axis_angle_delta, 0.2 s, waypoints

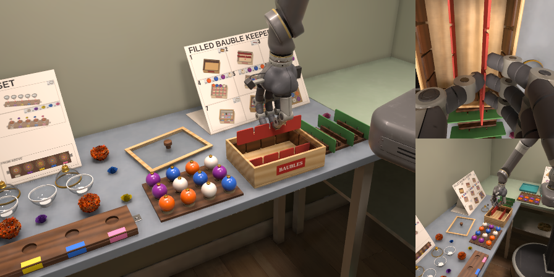R 496 59 924, 11 -2 -99, 96 -25 11, 0, tips 0 -12 175, 30 10 178, 0 9 178, -30 9 177. Base. Camera -213 811 1455, 70 -51 -49, -62 -78 -7

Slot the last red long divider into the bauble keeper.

position: 0.0 0.1 -0.5; rotation: -0.13 0.27 0.96 0.1; thumb: 0.0 1.0 -0.5; index: 0.0 -0.6 -0.2; middle: 0.0 -0.5 -0.2; ring: 0.0 -0.6 -0.2
base: 0.0 0.0 0.0
